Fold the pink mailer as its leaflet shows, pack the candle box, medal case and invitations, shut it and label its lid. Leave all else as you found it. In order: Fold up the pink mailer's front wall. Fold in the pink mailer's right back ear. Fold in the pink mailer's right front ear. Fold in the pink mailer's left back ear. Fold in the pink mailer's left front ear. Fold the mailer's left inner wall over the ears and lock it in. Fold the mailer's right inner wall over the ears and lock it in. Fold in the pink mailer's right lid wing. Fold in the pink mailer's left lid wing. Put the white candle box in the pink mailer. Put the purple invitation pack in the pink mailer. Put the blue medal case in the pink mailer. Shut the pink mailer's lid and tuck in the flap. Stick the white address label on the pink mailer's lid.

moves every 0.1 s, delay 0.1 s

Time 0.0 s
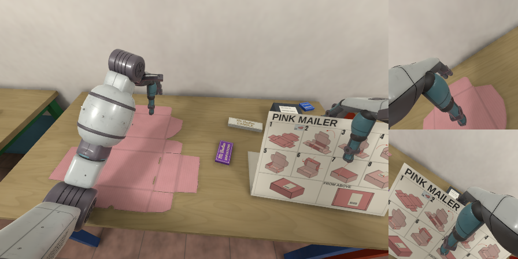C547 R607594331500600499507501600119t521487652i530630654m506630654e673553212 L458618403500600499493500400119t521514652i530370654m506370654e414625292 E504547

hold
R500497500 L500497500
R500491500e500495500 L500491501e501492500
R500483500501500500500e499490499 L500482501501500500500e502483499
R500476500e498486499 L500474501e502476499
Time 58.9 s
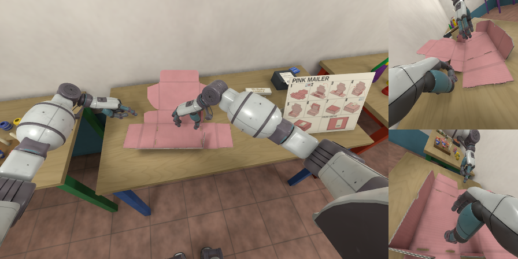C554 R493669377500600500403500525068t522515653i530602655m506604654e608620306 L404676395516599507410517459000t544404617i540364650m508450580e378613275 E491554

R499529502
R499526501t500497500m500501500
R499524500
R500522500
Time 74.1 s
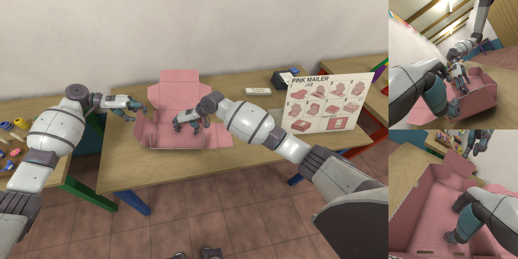C554 R491682379500600500403500525071t521513653i530605654m506603654e604624304 L441650378556583506418556492034t523479639i523403641m509446593e381622268 E491554

L544491502500500502500
L543497502500500503500
L543502502499500504500e510504507
L536506502499500504500e508502507
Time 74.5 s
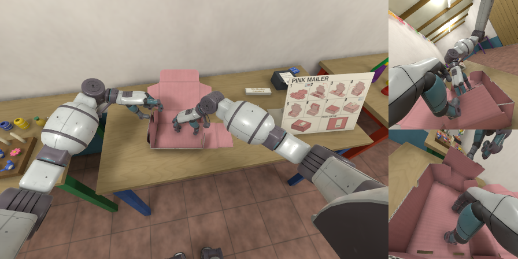C554 R491682379500600500403500525071t521513653i530605654m506603654e604624304 L459647379552585505415552492035t523480640i523403641m509446593e386624270 E491554

L506509502499500506500
L474509502499500509500
L455506502499499510500
L454503501499499511500
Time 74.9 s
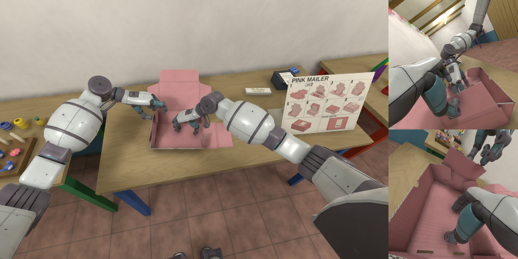C554 R491682379500600500403500525071t522513653i530605654m506603654e604624304 L457650379542591504410542491035t523480640i523403641m509446593e385622272 E491554

L455495501499500512500t500501500
L459487502499500512500
L474489502499500508500
hold
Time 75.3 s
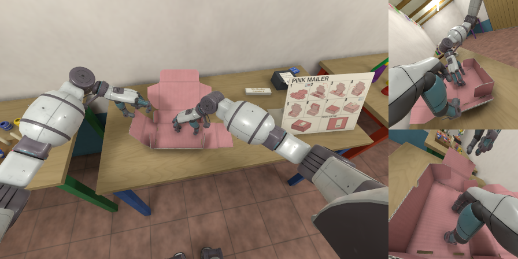C554 R491682379500600500403500525071t521513653i530605654m506603654e604624304 L439646379527596504404527490035t523480640i523403641m509446593e376614272 E491554

hold
L500502503
R503513499t500504500i500498500m500497500 L498502501498499500500t499501503i499499503
R503497499t501515499i500491500m500493500 L491503494494491499500t498505508i499499507
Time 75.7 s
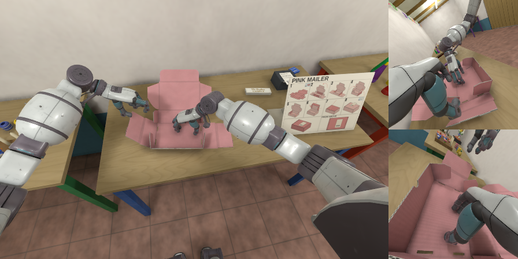C554 R491682379500600500403500525071t521513653i530605654m506603654e604624304 L438646378526597503404526490036t523480640i523403641m509446593e374613272 E491554

R504477499499499500500t502527497i500483499m500490499 L482504486489483497500t499506511i499494512
R508456501496497501500t502534493i500477497m500487498 L477504481486479496500t499509510i500494509
R513447503492495502500t502528493i500479496m500486498 L477503478486479496500t500508505i500490505e480496466
R519454510486493502500t498487503i500504501m500502501 L478507478486479496500t500508502i500491502e480496464
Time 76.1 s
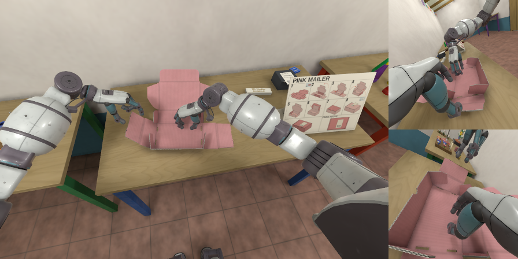C554 R494669378499600496403500522024t523543649i530585652m506590652e607621305 L431646371530595494411526464048t522490652i522396654m509446593e369613262 E491554

R523464521482491502500t498481506i500507503m500503502 L478508479486478496500t501506501
R524478534480491502500t498486505i500504503m500501502 L478508481486479495500
R522492540480492502500 L479508483487481496500t500502500
R513499526487495501500i500495500m500496500 L487506489492488498500t499501500
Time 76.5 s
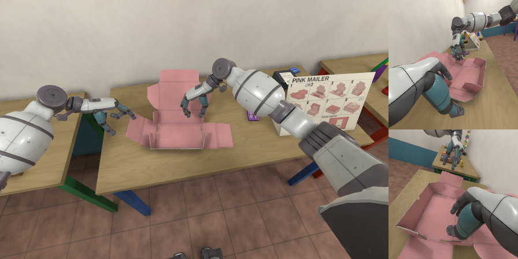C554 R503656388498596473401501510037t521531653i530587655m506590654e604612316 L422648363539591486428520434059t522496654i522387655m509446593e361611248 E491554

Rm500495500
R501501499t500503500m500499500
Rt501513497i500492498m500498499
Rt500499500i500499500m500498500
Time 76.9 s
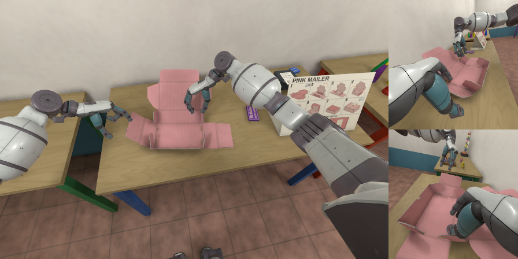C554 R505655392498594465400501507030t521534653i530583655m506586654e598609322 L420649361541590485433518428060t522497654i522388655m509446593e358610243 E491554

Rt500496500i500502500
R500500501i500504501 L499500500
R504500508496498500500 L495500496498496499500
R510500517492497501500 L491502491495491498500
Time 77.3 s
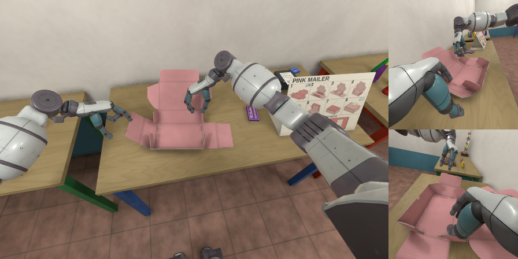C554 R505655392499594465400501507030t521533653i530583655m506584654e598608322 L420648361541590485433518428060t522497654i522388655m509446593e359610243 E491554

R512502523489496501500 L487505487492489498500
R512503524488495500500 L486505487492489497500
R508511516486496500500 L485504486491487497500
R505524506484498500500 L483505485490485497500
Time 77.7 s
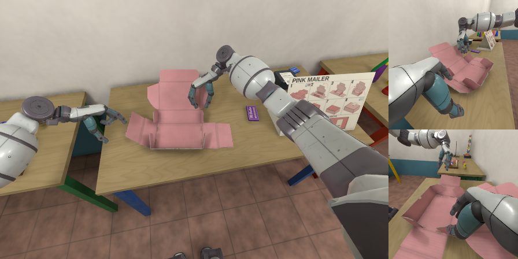C554 R510655401500587450400500501030t521533653i530583655m506583654e587603331 L415649356546587482446512416060t522497654i522388655m509446593e355607236 E491554

R503531497484498500500 L483510484490485497500
R501528488489499499500 L487526487492487498500
R500526480494499499500 L491536491494491498500
R501527476496500499500 L496526495497495499500
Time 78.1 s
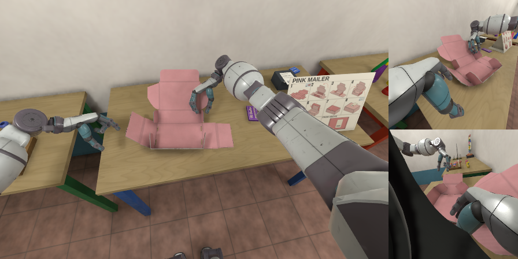C554 R512666398500575434400500499030t521533653i530583655m506583654e571600336 L409656350553583481465501406060t522497654i522388655m509446593e352604226 E491554

R501521479497500500500
R501511489498500500500 L500500500
R500505496
hold
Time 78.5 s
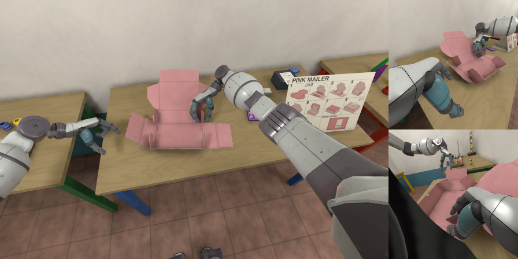C554 R511672391501573432400500499030t521533653i530583655m506583654e573607331 L408660349554582482467500405060t522497654i522388655m509446593e352606224 E491554

hold
hold
R501500500
R502500499 L501499499
